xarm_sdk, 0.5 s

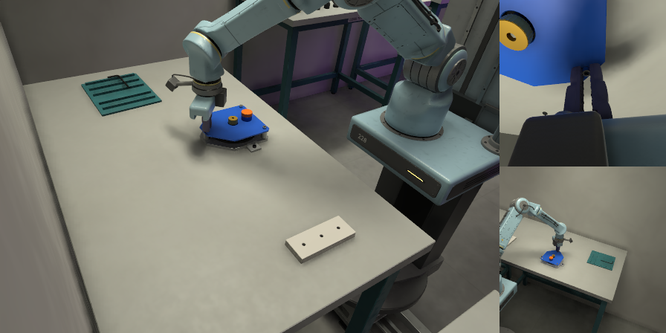R 580 -202 48, 1 0 -100, 65 76 1, 8. Base. Camera 924 501 543, -44 -65 -62, -85 52 6
arm.set_servo_cartesian([579.7, -202.4, 47.9, 179.6, 0.1, 139.3])
arm.set_gripper_position(98)
base.move(0.0, 0.0, 0.0)

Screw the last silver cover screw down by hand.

arm.set_servo_cartesian([580.1, -203.3, 46.9, 179.7, 0.0, 138.5])
arm.set_gripper_position(275)
